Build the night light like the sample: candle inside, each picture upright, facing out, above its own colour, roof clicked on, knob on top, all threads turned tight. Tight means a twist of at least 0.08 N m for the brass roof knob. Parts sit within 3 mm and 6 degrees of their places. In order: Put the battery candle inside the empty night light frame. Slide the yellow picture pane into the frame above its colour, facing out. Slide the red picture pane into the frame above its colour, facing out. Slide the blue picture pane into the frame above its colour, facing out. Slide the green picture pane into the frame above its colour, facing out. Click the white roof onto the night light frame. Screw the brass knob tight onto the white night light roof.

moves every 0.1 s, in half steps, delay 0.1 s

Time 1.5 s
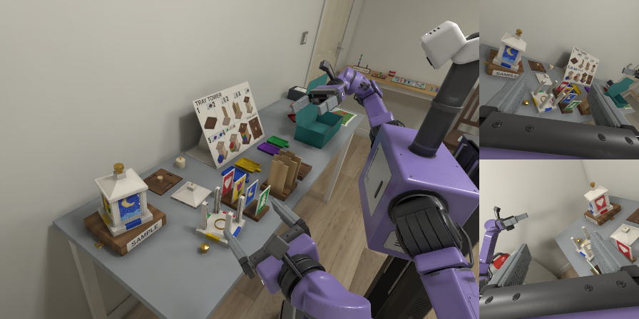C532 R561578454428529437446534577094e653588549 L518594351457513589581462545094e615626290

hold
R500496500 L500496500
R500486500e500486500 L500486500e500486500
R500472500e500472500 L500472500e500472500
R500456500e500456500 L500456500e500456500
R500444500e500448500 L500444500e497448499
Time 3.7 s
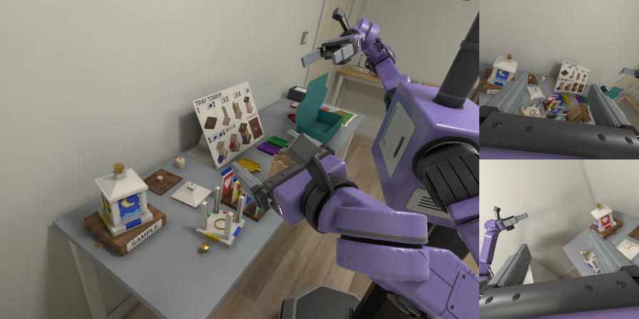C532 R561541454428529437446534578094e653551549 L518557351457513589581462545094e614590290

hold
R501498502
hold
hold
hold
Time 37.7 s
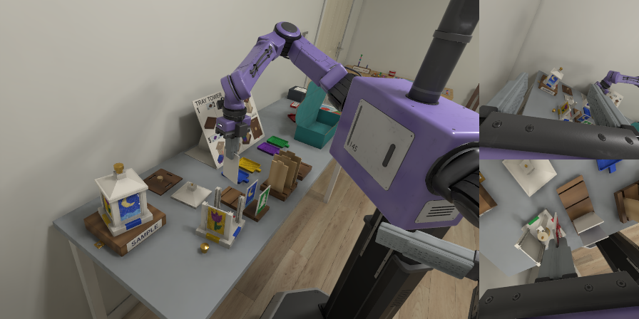C532 R509617440504600496573500569003e545539513 L536555295421513560552462576094e650587284

R505510448498448498500
R503518462498470500500
R502518480
hold
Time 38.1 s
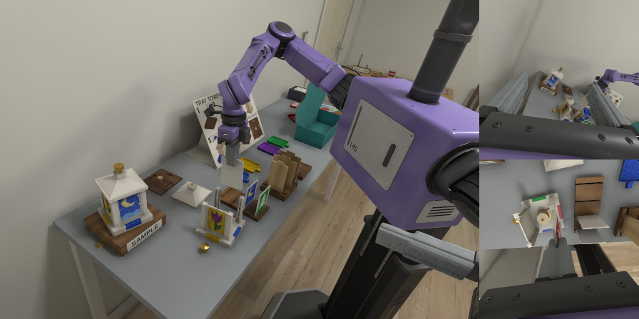C532 R510617430507600497543499590003e539539505 L536555295421513560552462576094e650587284

R500502498
hold
hold
R498508502
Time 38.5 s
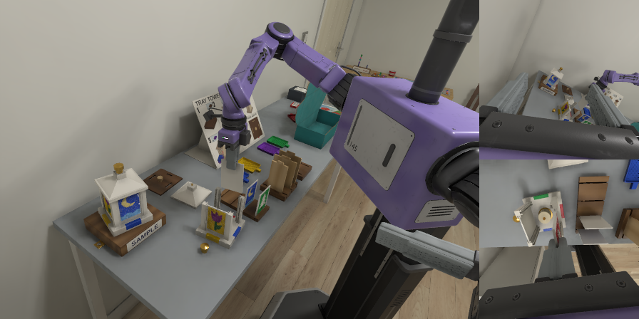C532 R510618429507600497542500591003e538539504 L536555295421513560552462576094e650587284

R498514502500500498500
R496518504
R494516504
R494516504
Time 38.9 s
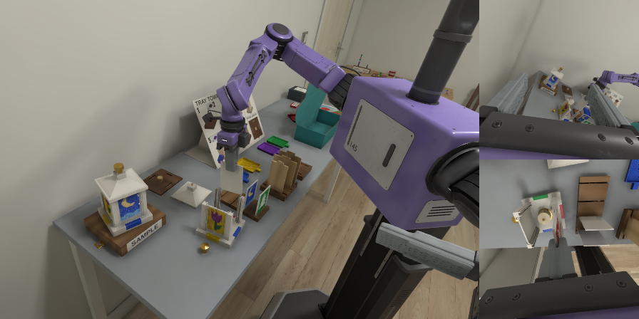C532 R510621429508600497542500591003e537540504 L536555295421513560552462576094e650587284

R496516502502500502500
R502520500504500506500
R508528498504500510500
R510540496504500514500
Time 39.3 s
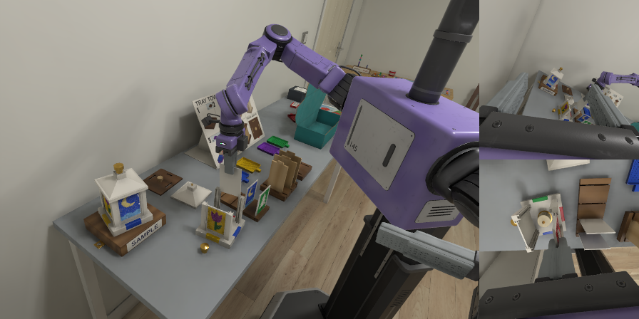C532 R509624429507600498542499591003e537541503 L536555295421513560552462576094e650587284

R510552496504500512500e486516488
R506568496504500508500e480526484
R502580498e478536486
R500584500
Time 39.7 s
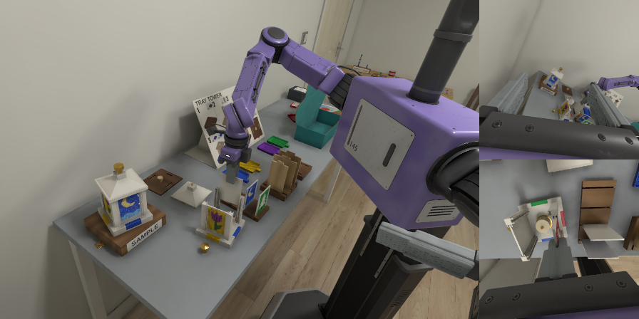C532 R511633429500600500542500591003e535543502 L536555295421513560552462576094e650587284

R500578500
R500562500
R502544500
R500524500
